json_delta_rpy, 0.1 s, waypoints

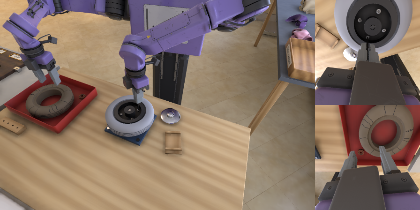R 430 -420 171, 0 0 -100, 0 -100 0, 56. L 423 -50 145, 0 0 -100, -72 -70 0, 8. Base. Camera 888 120 637, -67 -13 -73, -21 98 2

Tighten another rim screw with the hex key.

{"right": {"position": {"x": -0.2, "y": 0.2, "z": -0.1}, "rotation": {"roll": 0.0, "pitch": 0.1, "yaw": 0.9}}, "left": {"position": {"x": 4.1, "y": 1.8, "z": -0.1}, "rotation": {"roll": 0.0, "pitch": 0.0, "yaw": -53.9}, "grip": 0.00}}
